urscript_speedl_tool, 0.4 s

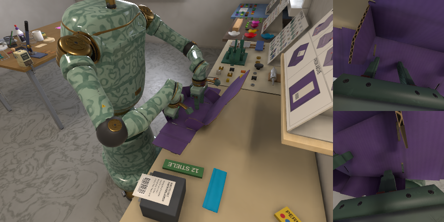R 7 598 702, 6 93 36, -47 34 -81, 0. L 132 605 794, 4 100 -2, -50 0 -87, 50. Base. Camera 1360, -4 63 78, 100 7 0

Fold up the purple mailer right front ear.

speedl(in_tool([0.059, -0.029, -0.133, 0.00, 0.00, 0.00]), a=5) # right
rq_move(255) # right
speedl(in_tool([-0.002, 0.001, -0.042, 0.00, 0.00, 0.00]), a=5) # left
rq_move(140) # left
set_base([0.000, 0.000, 0.000])
